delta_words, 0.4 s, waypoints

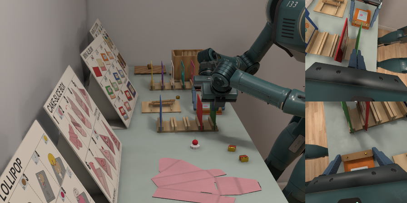R 202 568 1807, -2 77 -64, -100 0 2, 93. L 201 512 1626, -4 71 70, 100 3 2, 1. Base. Camera 597, 0 29 96, 100 2 0

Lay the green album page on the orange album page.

R down 6 close 3 L right 0 tipaway 0 close 1 B500500500
